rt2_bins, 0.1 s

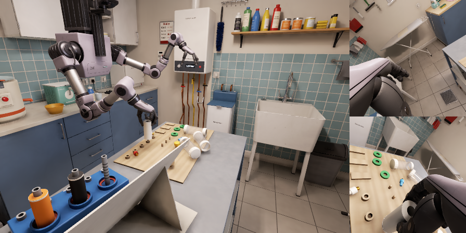R 528 -214 146, 1 0 -100, 83 55 1, 32, tips 15 23 124, 23 70 125, 5 70 125, -11 40 60, -27 38 55. L 592 425 424, 0 0 -100, -100 0 0, 96, tips 15 12 123, 26 -105 124, 5 -106 125, -16 -106 122, -40 -102 103. Base. Camera 935 -1012 496, -29 90 -33, 95 31 1

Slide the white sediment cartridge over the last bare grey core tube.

0 128 115 142 128 125 118 209 128 128 128 128 127 128 128 128 128 128 128 127 128 128 128 128 128 128 128 128 128 0 128 128 128 128 128 128 128 128 128 128 128 128 128 128 128 128 128 128
